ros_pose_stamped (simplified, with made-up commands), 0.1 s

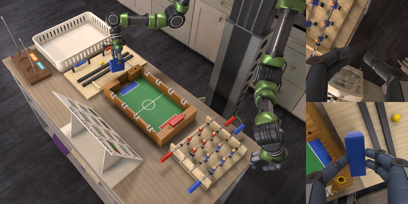R 528 -424 999, 6 -7 -100, -32 -95 4, 28, tips 0 -23 145, 12 22 147, -12 22 146. L 537 523 1072, -1 -10 -100, -41 91 -9, 23, tips 0 21 145, 12 -20 147, -12 -20 147. Base. Camera 1171 553 2056, -43 -45 -78, -73 68 1
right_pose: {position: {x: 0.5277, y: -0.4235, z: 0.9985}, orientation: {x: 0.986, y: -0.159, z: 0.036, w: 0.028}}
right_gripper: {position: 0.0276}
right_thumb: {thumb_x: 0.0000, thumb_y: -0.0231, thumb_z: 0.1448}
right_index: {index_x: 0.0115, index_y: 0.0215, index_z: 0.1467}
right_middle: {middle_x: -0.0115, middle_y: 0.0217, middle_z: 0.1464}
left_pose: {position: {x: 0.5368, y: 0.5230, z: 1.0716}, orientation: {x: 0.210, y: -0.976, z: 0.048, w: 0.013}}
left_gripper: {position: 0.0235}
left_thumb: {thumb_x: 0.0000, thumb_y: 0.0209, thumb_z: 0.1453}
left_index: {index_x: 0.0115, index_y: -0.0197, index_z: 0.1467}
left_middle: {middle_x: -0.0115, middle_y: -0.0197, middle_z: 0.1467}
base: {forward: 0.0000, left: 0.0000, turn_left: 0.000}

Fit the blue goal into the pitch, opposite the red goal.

right_pose: {position: {x: 0.5625, y: -0.4308, z: 1.0452}, orientation: {x: 0.991, y: -0.020, z: 0.116, w: 0.067}}
right_gripper: {position: 0.0126}
right_thumb: {thumb_x: 0.0000, thumb_y: -0.0154, thumb_z: 0.1426}
right_index: {index_x: 0.0115, index_y: 0.0146, index_z: 0.1448}
right_middle: {middle_x: -0.0115, middle_y: 0.0147, middle_z: 0.1445}
left_pose: {position: {x: 0.5369, y: 0.5229, z: 1.0715}, orientation: {x: 0.210, y: -0.976, z: 0.049, w: 0.013}}
left_gripper: {position: 0.0237}
left_thumb: {thumb_x: 0.0000, thumb_y: 0.0207, thumb_z: 0.1459}
left_index: {index_x: 0.0115, index_y: -0.0200, index_z: 0.1468}
left_middle: {middle_x: -0.0115, middle_y: -0.0200, middle_z: 0.1468}
base: {forward: -0.0001, left: 0.0000, turn_left: 0.000}
